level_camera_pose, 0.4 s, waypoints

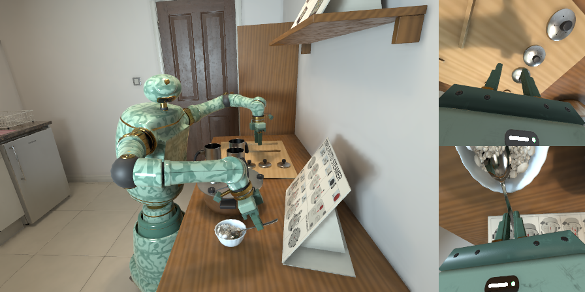R 97 491 627, 37 93 0, 3 -1 100, 10. L 196 440 1283, 0 100 0, 21 0 -98, 40. Base. Camera 1388, -2 33 94, 100 6 0
R524623407537593500503499600010 L549610571500600500521500402040 B500500500

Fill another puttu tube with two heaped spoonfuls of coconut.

R525626407514599500503500600000
